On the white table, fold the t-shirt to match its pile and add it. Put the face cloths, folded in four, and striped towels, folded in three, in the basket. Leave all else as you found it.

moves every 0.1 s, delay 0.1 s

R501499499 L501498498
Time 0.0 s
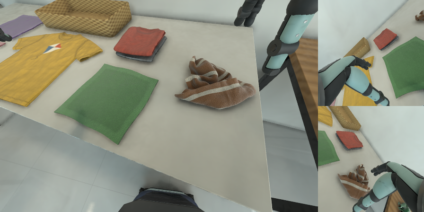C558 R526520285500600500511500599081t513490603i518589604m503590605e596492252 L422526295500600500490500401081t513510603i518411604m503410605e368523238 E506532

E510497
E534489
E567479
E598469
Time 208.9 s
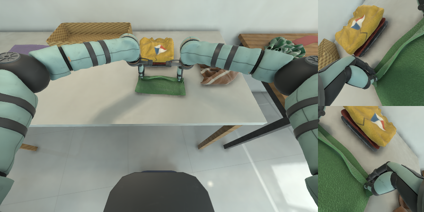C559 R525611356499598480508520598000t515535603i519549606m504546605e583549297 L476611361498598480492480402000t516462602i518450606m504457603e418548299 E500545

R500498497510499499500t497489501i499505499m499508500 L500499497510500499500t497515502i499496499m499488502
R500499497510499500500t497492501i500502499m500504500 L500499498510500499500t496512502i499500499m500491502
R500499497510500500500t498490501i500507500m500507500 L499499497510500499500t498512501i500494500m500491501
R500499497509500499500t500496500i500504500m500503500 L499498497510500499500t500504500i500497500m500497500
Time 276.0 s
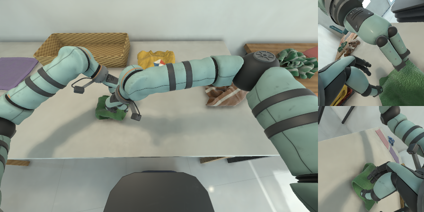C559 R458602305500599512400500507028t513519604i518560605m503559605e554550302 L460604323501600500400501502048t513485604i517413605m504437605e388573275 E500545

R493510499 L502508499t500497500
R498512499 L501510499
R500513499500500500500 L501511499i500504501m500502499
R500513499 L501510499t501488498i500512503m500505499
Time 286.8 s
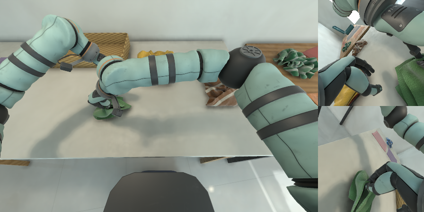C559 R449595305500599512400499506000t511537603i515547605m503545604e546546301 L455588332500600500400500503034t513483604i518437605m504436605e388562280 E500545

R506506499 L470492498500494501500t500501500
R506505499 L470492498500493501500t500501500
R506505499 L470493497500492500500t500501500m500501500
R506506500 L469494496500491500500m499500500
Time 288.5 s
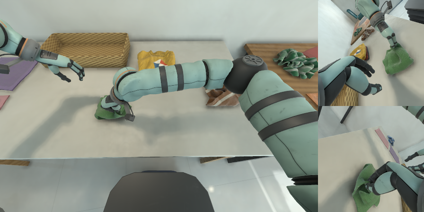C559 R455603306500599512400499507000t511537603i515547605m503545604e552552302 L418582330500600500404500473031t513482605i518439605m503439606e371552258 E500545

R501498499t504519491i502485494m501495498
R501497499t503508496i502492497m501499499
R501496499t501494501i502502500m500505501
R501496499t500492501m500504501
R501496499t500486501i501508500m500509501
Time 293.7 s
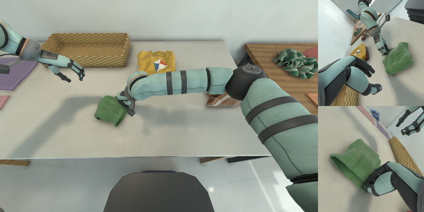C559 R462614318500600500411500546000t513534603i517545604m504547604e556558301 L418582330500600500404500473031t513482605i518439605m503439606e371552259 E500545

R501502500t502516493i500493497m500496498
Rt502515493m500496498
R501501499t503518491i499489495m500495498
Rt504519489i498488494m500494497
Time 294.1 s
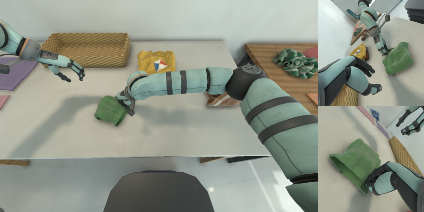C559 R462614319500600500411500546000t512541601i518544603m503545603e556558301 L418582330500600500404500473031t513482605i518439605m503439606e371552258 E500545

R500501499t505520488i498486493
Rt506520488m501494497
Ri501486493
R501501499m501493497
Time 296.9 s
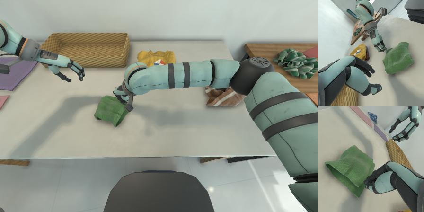C559 R462606318498600501411498546000t511537603i519543606m503544605e557553302 L418582330500600500404500473031t513482605i518439605m503439606e371552258 E500545

R500495497503498506500t500492501i500505500m500505500
R499496494503497506500t500490500i499509500m500508500
R498497493503497507500t500496500i499504500m500503500
R498498492504497507500t501492500i499508500m500508500
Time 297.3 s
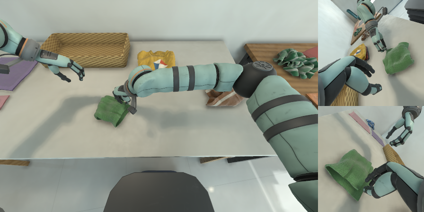C559 R461604317488599505410487543013t512526604i519552606m503552605e561557301 L418582330500600500404500473031t513482605i518439605m503439606e371552258 E500545

R497500491503497507500t501497500i499503500m500503500
R495506488t501494501i499505500m501506500
R494511486501500502500
R496513491
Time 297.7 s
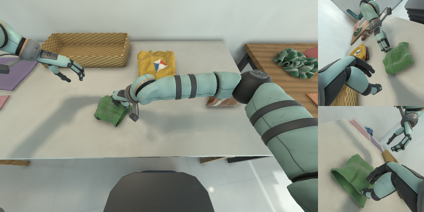C559 R458607312482598508411480540025t513521605i518558606m503558605e561563300 L418582330500600500404500473031t513482605i518439605m503439606e371552258 E500545

R498513497t500499500
R499510500
R500507500
R501503499i500501500
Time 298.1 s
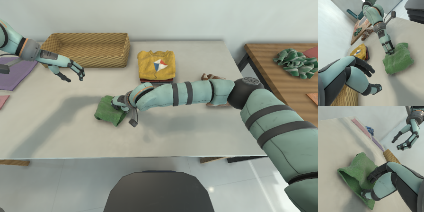C559 R457612312481598508411480540027t513520605i518559606m504559605e560567299 L418582330500600500404500473031t513482605i518439605m503439606e371552258 E500545

hold
hold
R500501500t500501500i500498500m500499500
Rt500506499i500495499m500498499
R500500500t501518495i500488497m500494498
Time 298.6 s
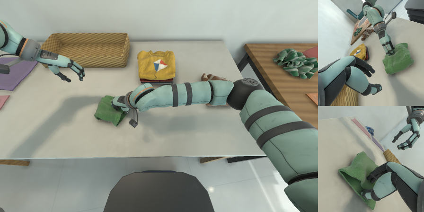C559 R457612312481598508411479540025t513521604i518558605m504559605e560568299 L418582330500600500404500473031t513482605i518439605m503439606e371552259 E500545

R499501500t503528490i499481494m500490497
R499501500t503527488i499481493m500490497
Rt503520490i500484494m500492498
R500499500t503520490i500483493m500494498
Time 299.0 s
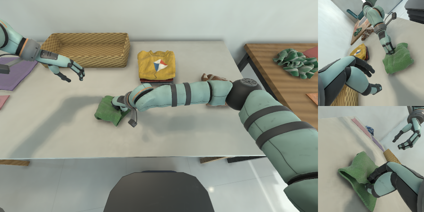C559 R456613313481598508411480540002t514536601i517550604m504550603e559568299 L418582330500600500404500473031t513482605i518439605m503439606e371552258 E500545

R499499500m500494498
Rt502521489i498482492m500494498
R499500500i499481492m500494498
Rt503522489m500493498
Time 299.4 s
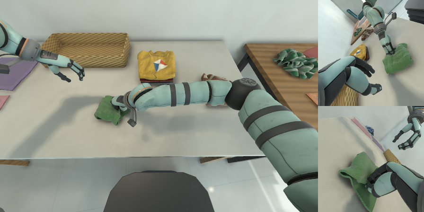C559 R456613313481598508411480540001t513536601i517551604m503548603e559567299 L418582330500600500404500473031t513482605i518439605m503439606e371552259 E500545

R499500500t503522488i500480491
R499500500t503523488i495484493m501492497
Ri495484493
Ri499482492
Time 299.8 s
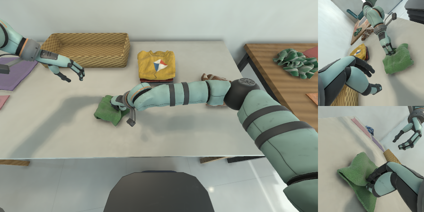C559 R455613313481598508411480540000t510537601i517548604m503548604e558567299 L418582330500600500404500473031t513482605i518439605m503439606e371552259 E500545

Rt506523487i500481491m501491496
Rt505524487
Rm500490496
Ri498481491
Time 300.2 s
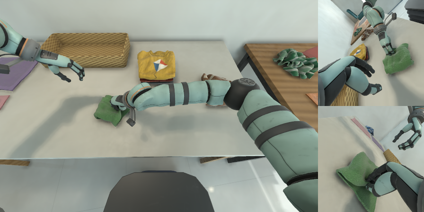C559 R455613313481598508411479540000t510537602i518547604m503548604e558567299 L418582330500600500404500473031t513482605i518439605m503439606e371552259 E500545

R501499500
R501495500
R501489499500499499500t506525486
R501481499i497481491m501490495
R502474499500500500500
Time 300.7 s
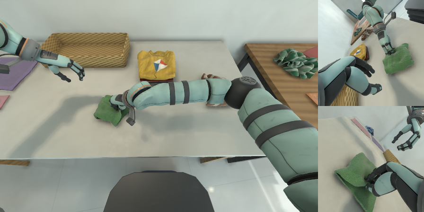C559 R455610313482598508410480539000t511536602i519546604m503548605e558564300 L418582330500600500404500473031t513482605i518439605m503439606e371552258 E500545

R503468499500502500500
R503465499500504501500t506526486i498481490m502490495
R505465500501507502500i498480490
R508466501502509502500
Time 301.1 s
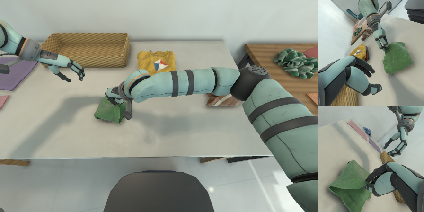C559 R456596313481598509412479543000t510536602i518546605m503548605e560556301 L418582330500600500404500473031t513482605i518439605m503439606e371552258 E500545

R511465502502510502500t506526485m501489495e506479502
R513466503502511503500e508479502
R514466503502511503500
R514466504502511502500t506527485
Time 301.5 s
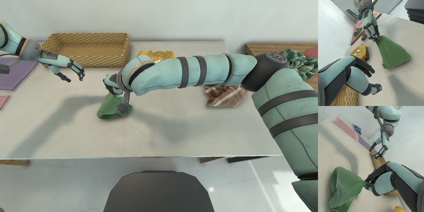C559 R460583315480597515420475554000t510536602i518546605m503548605e562549302 L418582330500600500404500473031t513482605i518439605m503439606e371552258 E500545

R514466505502511502500m501488494
R514468504502511503500
R513468505503512504500i498479489
R513468506505512503500
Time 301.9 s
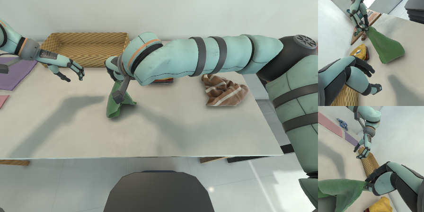C559 R467567317478595522433469568000t510536603i518546605m502548605e566538301 L418581329500600500404500473031t513482605i518439605m503439606e371552258 E500545

R514468507505511503500
R514469508505511503500
R513472508504511503500
R512476507503509503500
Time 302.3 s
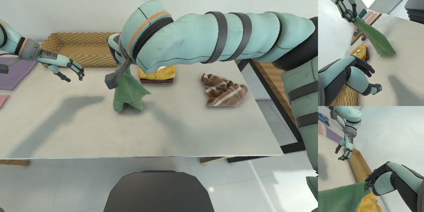C559 R472554322479592532447461576000t510537603i518546605m502548605e568529300 L418581329500600500404500473031t513482605i518439605m503439606e371552258 E500545

R509482505503507502500
R507487503502505501500
R504492502
hold
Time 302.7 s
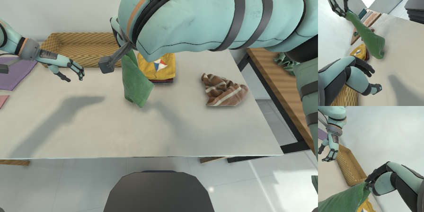C559 R475547324479591537455458579000t509537603i518546605m502548606e569526299 L418581329500600500404500473031t513482605i518439605m503439606e371552258 E500545

R501499499501500500500
hold
hold
hold
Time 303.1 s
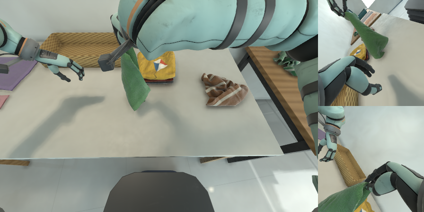C559 R476547325480590538456457579000t509537603i518546605m502548606e569526299 L418581329500600500404500473031t513482605i518439605m503439606e371552258 E500545

hold
hold
hold
hold
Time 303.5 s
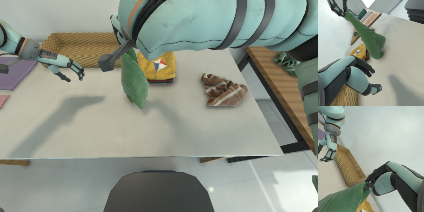C559 R476547325480590538456457579000t509537603i518546605m502548606e569526299 L418581329500600500404500473031t513482605i518439605m503439606e371552258 E500545

hold
hold
hold
hold
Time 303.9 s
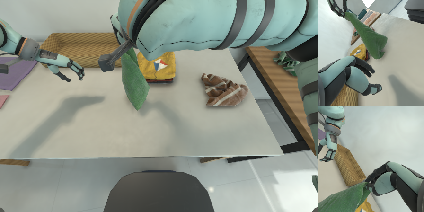C559 R476547325480590538456457579000t509537603i518546605m502548606e569526299 L418581329500600500404500473031t513482605i518439605m503439606e371552258 E500545

hold
hold
hold
hold
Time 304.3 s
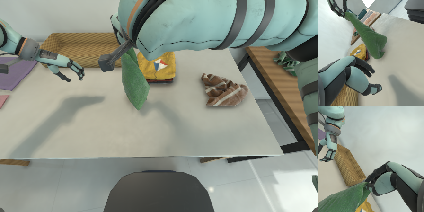C559 R476547325480590538456457579000t509537603i518546605m502548606e569526299 L418581329500600500404500473031t513482605i518439605m503439606e371552258 E500545

hold
hold
hold
hold
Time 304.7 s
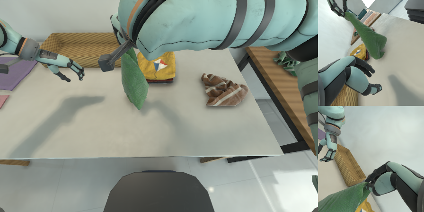C559 R476547325480590538456457579000t509537603i518546605m502548606e569526299 L418581329500600500404500473031t513482605i518439605m503439606e371552258 E500545

hold
hold
hold
hold
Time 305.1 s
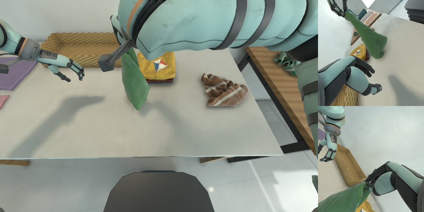C559 R476547325480590538456457579000t509537603i518546605m502548606e569526299 L418581329500600500404500473031t513482605i518439605m503439606e371552258 E500545

hold
hold
hold
hold
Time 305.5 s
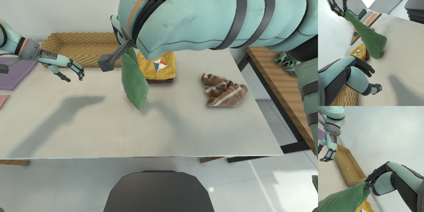C559 R476547325480590538456457579000t509537603i518546605m502548606e569526299 L418581329500600500404500473031t513482605i518439605m503439606e371552258 E500545

hold
hold
R502498499 B500501500
R504498499 B500502500
R504498499 B499503500
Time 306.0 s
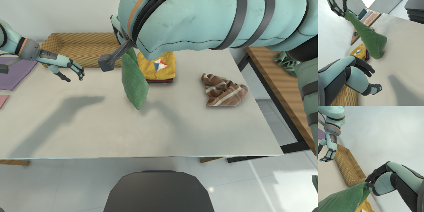C559 R476547325480590538456457579000t509537603i518546605m502548606e569526299 L418581329500600500404500473031t513482605i518439605m503439606e371552258 E500545

R504498499 B499504500
R506498499 B499505500
R507499500 B499506500
R508499501 B498507501
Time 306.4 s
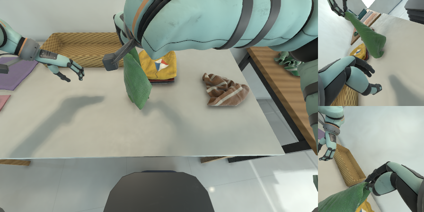C559 R478547325480590538456457579000t509537603i518546605m502548606e571526299 L418581329500600500404500473031t513482605i518439605m503439606e371552258 E500545

R509498501 B498508501
R510498500 B498509500
R511499501 B498509500
R512499501 B498510500
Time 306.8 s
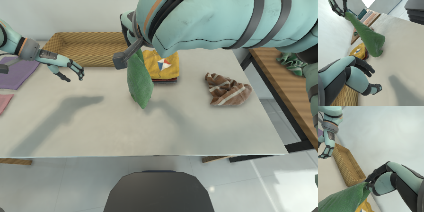C559 R482547326480590538456457579000t509537603i518546605m502548606e575527298 L418581329500600500404500473031t513482605i518439605m503439606e371552258 E500545

R513498501 B498511500
R513498502 B498512501
R513498501 B497513501
R514498501500501500500 B497513500
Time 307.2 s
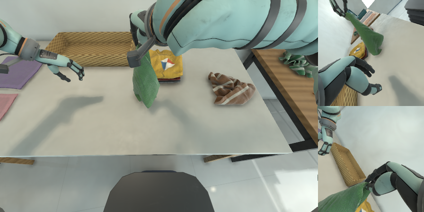C559 R487547327479590538456457579000t509537603i518546605m502548606e580528296 L418581329500600500404500473031t513482605i518439605m503439606e370552258 E500545

R515498502 B497514500
R516499502 B497514501
R516499502 B497515501
R517498502 B497515500
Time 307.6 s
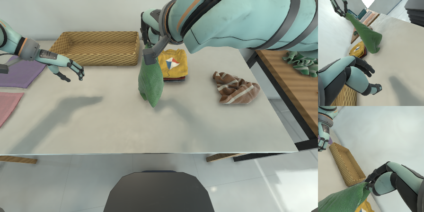C559 R493547328480590538456457579000t509537603i518546605m502548606e587529294 L418581329500600500404500473031t513482605i518439605m503439606e370552258 E500545

R517498502 B496516500
R517499502 B496516501
R517498502 B497516501
R518498503 B497516501
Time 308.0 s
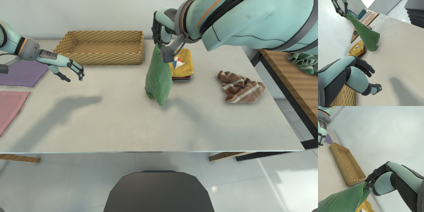C559 R500547330480590538456457579000t509537603i518546605m502548606e594530291 L418581329500600500404500473031t513482605i518439605m503439606e370552258 E500545

R518499503 B496516500
R518499502 B496516500
R518498502 B497517501
R518498502 B497517501
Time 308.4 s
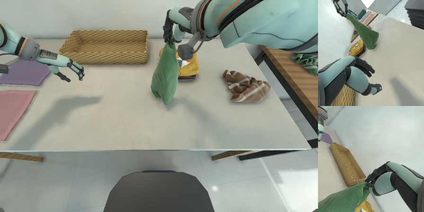C559 R508547331480590538456457579000t509537603i518546605m502548606e600531286 L418581329500600500404500473031t513482605i518439605m503439606e370552258 E500545

R516499503 B496516500
R517499503 B496516500
R518498502e512499489 B497516501
R517498502 B497516501
